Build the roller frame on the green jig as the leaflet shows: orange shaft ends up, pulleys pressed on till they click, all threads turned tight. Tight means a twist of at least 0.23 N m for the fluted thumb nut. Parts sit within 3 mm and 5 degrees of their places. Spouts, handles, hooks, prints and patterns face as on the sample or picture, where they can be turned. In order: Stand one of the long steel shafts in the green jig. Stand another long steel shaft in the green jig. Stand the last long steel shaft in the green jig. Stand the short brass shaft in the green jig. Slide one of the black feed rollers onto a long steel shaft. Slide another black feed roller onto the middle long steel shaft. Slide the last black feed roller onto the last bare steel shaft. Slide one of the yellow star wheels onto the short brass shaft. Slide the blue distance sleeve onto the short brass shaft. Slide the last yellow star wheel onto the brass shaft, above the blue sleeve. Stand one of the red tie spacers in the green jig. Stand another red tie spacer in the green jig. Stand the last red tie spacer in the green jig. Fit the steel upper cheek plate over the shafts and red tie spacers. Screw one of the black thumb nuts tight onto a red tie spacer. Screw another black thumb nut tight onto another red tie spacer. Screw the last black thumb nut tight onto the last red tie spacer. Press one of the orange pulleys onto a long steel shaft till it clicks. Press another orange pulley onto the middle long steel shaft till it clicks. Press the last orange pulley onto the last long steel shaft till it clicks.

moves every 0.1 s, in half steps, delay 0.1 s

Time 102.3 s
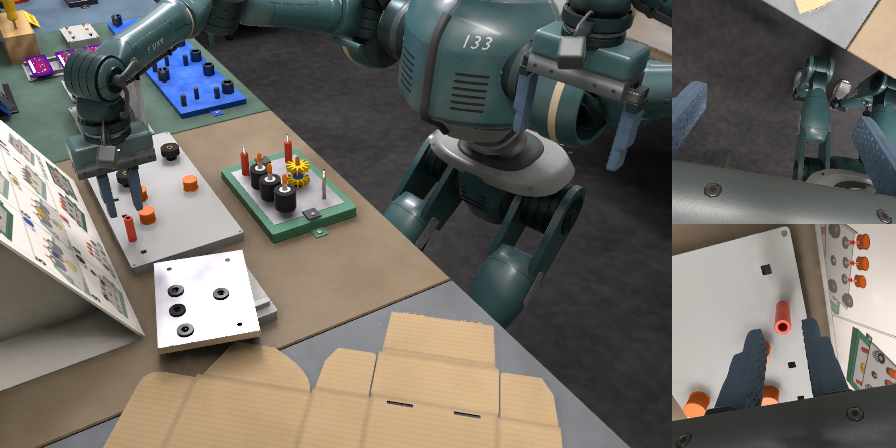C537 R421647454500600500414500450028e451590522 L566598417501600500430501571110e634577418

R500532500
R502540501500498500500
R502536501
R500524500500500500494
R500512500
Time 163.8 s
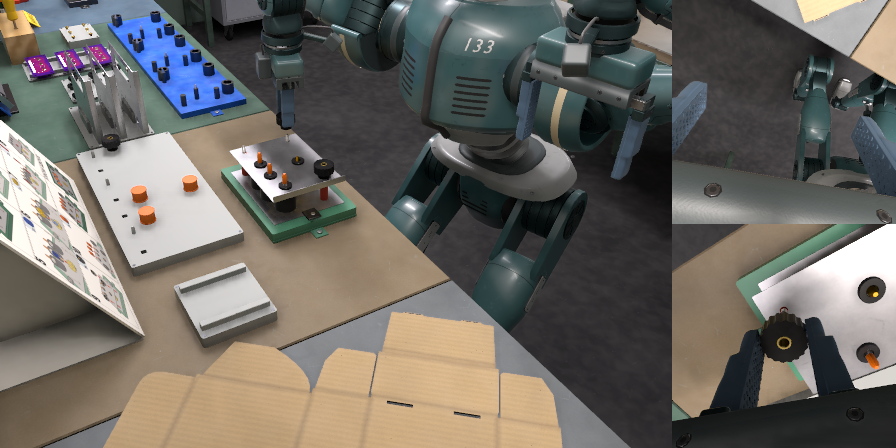C537 R479639512500600500526500403032e445586580 L566598413501600500430501571110e634576414

R500500500
hold
R500508500
R500518500
R500522500
R500522500
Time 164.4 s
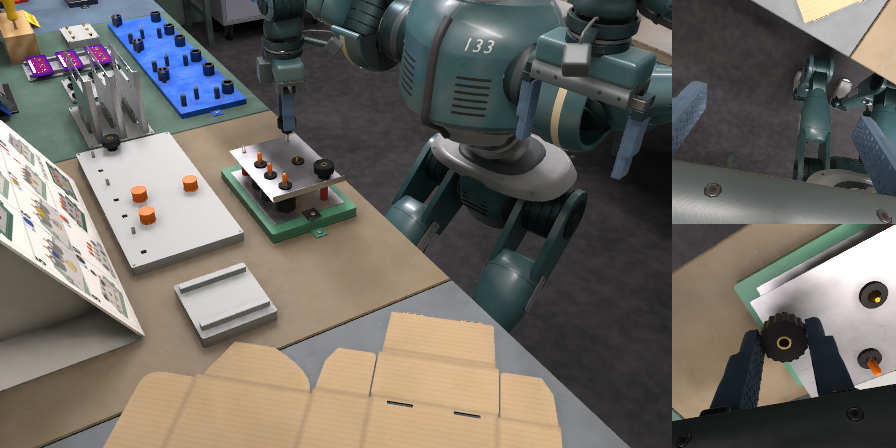C537 R479641512500600500526500403032e445587580 L566598413501600500430501571110e634576414

R500520500
R500516500
R500508500
hold
hold
R500504500500542500500
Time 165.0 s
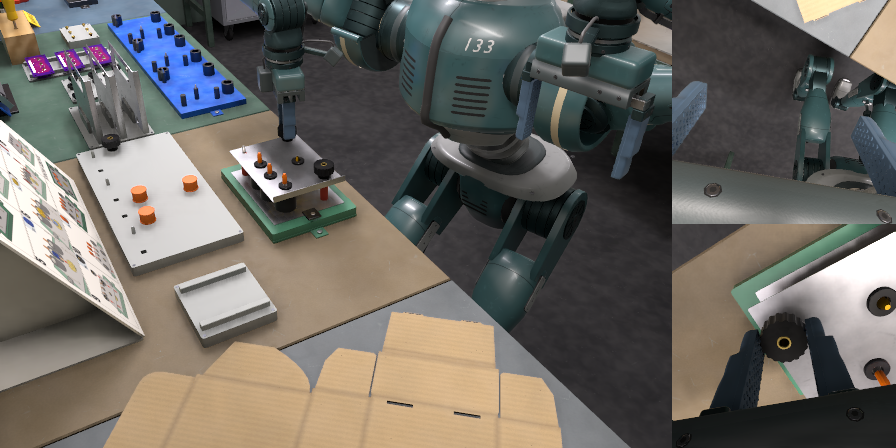C537 R479645512500600500526500403032e444588579 L566598413501600500430501571110e634576414

R500504500500586500500e504492502
R500504500500604500500
R500504500500608500500
R500504500500608500500
R500504500500608500500e504490502
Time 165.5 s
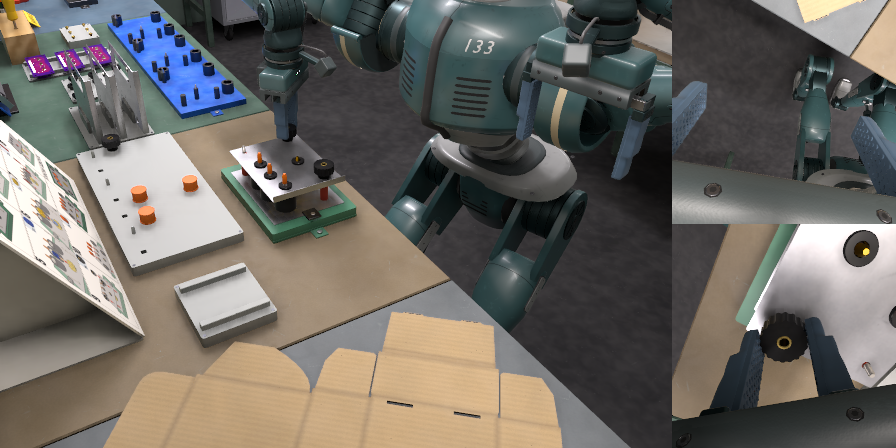C537 R479645512500600500460500408032e445587580 L566598413501600500430501571110e634577414

R500502500500608500500
R500502500500610500500
R500502500500608500500e504488502
R500502500500606500500
R500504500500608500500
